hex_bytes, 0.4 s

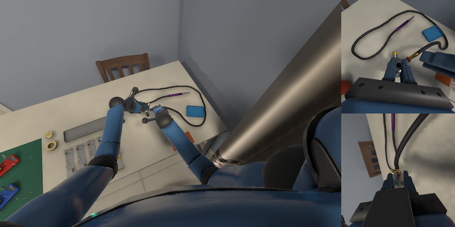R -83 790 504, -27 66 70, 34 75 -57, 30. L -158 789 538, 44 76 48, 74 0 -67, 17. Camera 941, 0 85 52, 100 0 0

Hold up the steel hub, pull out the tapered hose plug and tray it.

856802989800800800B62800800800800800800FF9
